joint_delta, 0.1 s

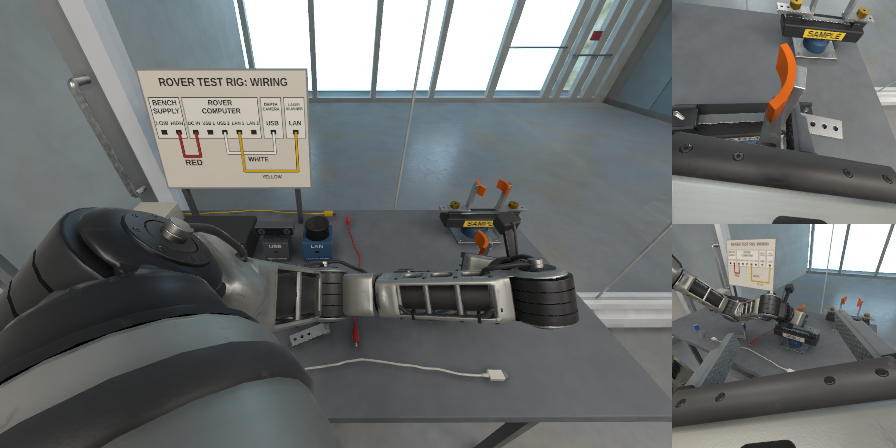R joints 17 54 -1 112 -47 66 -68, 400 -184 1150, 16 99 -7, 97 -14 20, 110. L joints 38 16 -50 103 -17 -108 -107, 531 173 956, 64 51 -58, 62 -79 0, 7. Torso joints 441. Base. Head 52 38. Camera 93 68 1327, 49 62 -62, 79 -62 0

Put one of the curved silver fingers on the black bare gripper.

L499489491478495515508493 B500500500
